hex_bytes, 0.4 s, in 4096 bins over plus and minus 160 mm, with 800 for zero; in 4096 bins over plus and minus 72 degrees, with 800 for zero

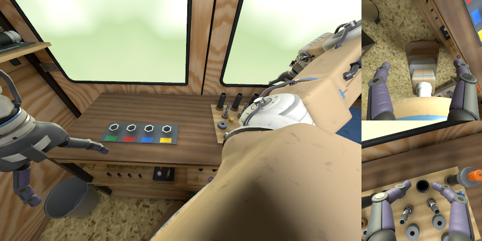R 562 372 626, 18 86 47, 94 0 -35, 42, tips 0 -30 146, 0 28 146. L -254 289 115, 0 100 0, 62 0 79, 126, tips 0 75 146, 0 -74 147. Base. Head -52 45. Camera 542, 0 71 70, 100 0 0

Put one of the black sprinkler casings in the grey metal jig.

6F681E9CE7FB7D2802A318007DF80180083280E800800800800800800000800800800800800800800800800800800
